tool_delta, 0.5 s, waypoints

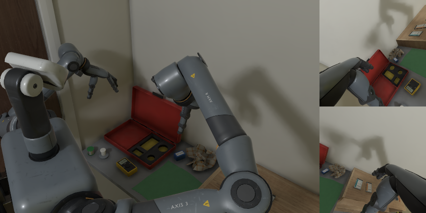R 113 575 737, 2 100 -1, 86 -1 50, 96, tips 17 -13 122, 29 106 123, 6 107 125, -18 107 121. L -245 674 1084, 1 100 -1, -87 1 -50, 96, tips 17 13 122, 29 -106 123, 6 -107 125, -18 -107 121. Base. Camera 1855, 0 57 82, 100 0 0

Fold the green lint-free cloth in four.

R481517507502502500500 L518484497499498500500 B502500498
